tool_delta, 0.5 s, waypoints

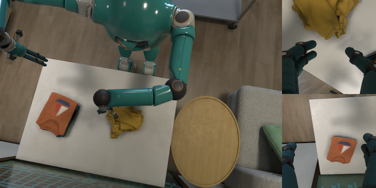R -526 876 352, 0 100 0, 99 0 -17, 126, tips 0 -75 146, 12 74 147, -12 74 147. L -158 1019 150, 0 100 0, -86 0 -51, 57, tips 0 41 146, 12 -32 147, -12 -32 147. Base. Camera 1179, -1 98 21, 100 1 0

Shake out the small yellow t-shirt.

R500500500 L516516532500501460490t500491500i500502500m500502500 B500500500
